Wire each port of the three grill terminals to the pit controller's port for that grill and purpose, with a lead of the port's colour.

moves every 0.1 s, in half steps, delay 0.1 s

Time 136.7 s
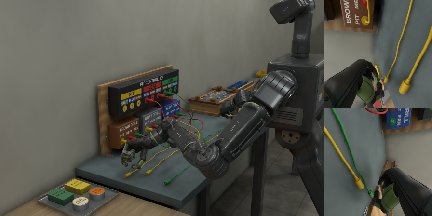C516 R590654738535571561413499550008t518530606i518564608m506543574r490540566l479539560e672610709 L467658578460571442582501443009t518469606i518436608m506456574r490460566l479461559e537625523

R533530533499494498500 L498534497
R523534521500494500500 L499530498
R513530509 L501524497
R503520501 L501514497
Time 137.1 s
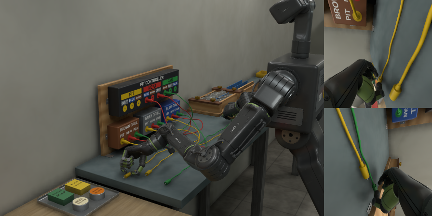C516 R596661745533571563412500547008t518530606i518564608m506543574r490540566l479539560e676607709 L466665577462571440585500447009t518469606i518436608m506456574r490460566l479461559e538627524

R501510497
Li499500500
Ri500500501
Rt501500501 Lt500501501
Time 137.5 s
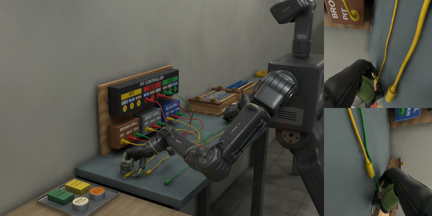C516 R596662745533570563412499547008t517531606i518564607m506543574r490540566l479539560e676607709 L466666577462571440585501447008t517469606i518436608m506456574r490460566l479461559e538627525

R500504496t500504501i500496501 Lt500496501i500505500
R498504497
R497502499t501504500i501495500 Li501505500
Rt501503500i501495500 Lt501498500i501505500
Rt500498500i500499500 Lt501502499i500501499
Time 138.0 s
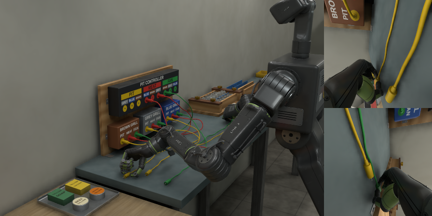C516 R596662745533571563412499547003t517534607i518560608m506543574r490540566l479539560e676607709 L466666577462571440585501447003t517466607i518439608m506456574r490460566l479461559e538627525

Rt500501498i500497498m500501499r500500499l500500499 Lt501498498i501504498m500500499r500500499l500499499
Rt501505496i501494496m500500497r500500497l501500497 Lt501494496i501507496m500500497r500500497l500500497
Rt502508496i502492496 Lt501492496i501508496l501500497
Rt501507497m500500497r500500497l501501497 Li501509497m500500497r500500497l501500497
